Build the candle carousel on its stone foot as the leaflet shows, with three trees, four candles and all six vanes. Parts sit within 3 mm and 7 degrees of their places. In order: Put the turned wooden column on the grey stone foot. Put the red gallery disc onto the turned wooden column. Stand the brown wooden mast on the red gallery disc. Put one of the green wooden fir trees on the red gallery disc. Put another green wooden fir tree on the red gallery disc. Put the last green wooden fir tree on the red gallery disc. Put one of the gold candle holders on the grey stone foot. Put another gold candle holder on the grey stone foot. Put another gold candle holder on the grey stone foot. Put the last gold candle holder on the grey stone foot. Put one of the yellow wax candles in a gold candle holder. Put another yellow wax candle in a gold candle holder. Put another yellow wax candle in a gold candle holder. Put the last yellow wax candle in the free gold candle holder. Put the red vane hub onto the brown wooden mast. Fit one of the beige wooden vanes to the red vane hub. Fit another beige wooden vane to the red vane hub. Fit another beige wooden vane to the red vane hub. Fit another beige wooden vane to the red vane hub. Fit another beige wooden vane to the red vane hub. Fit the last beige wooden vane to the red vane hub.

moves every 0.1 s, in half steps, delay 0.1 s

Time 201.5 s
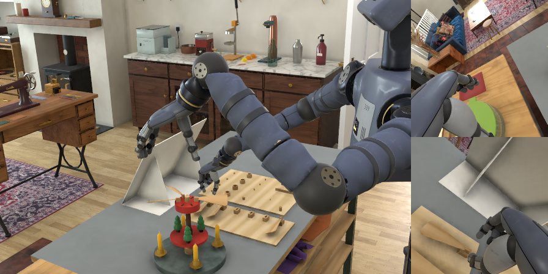C521 R496717679501600500415501552016t515525624i515569626m506543574r491540566l479539560e590637680 L477604502500600500594500465096t515512623i521394624m504394625r487393622l472396602e548602449

hold
hold
hold
R502506501t500504500i500494500
R502514501501500503500
R503524499t500504500i500494500
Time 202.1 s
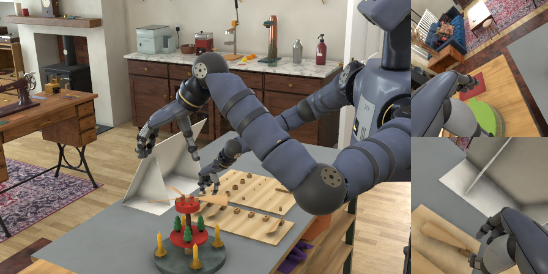C521 R496719679500600500415500552013t515527624i515566626m506543574r491540566l479539560e590638680 L477604502500600500594500465096t515512623i521394624m504394625r487393622l472396602e548602449

R501526498t500504500i500494500
R501522498t500504500i501494500
R500514500i501494500
R500508500t500504500i501494500
Rt500504500i501494499
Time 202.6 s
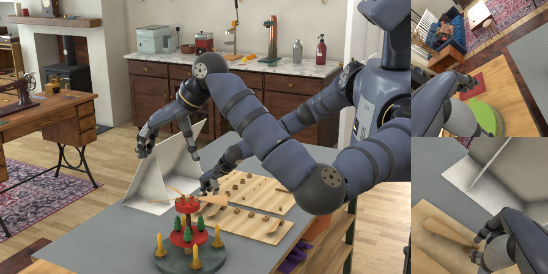C521 R496724679500600500415499552003t515532624i516557626m506543574r491540566l479539560e590641678 L477604502500600500594500465096t515512623i521394624m504394625r487393622l472396602e548602449

Rt500504500i501495499
Rt500504500i500499500
Rt500502499i500497499
Rt501505498i501493497m500500497r499500498l500500498
Ri501492497r500500497l501500497
